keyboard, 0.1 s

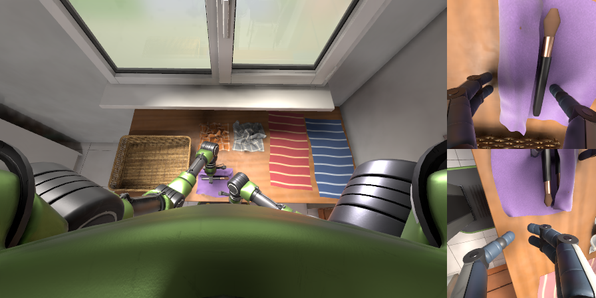R 59 954 111, 0 97 26, 7 -26 96, 21, tips 0 -20 146, 12 18 147, -12 18 147. L -71 1008 233, 0 100 0, -2 0 -100, 94, tips 0 56 146, 12 -55 147, -12 -55 146. Base. Head 0 69. Camera 1027, 0 93 36, 100 0 0

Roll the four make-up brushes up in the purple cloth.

R> x1 L> x3 thumb 0 -4 0 index 0 4 0 middle 0 5 0
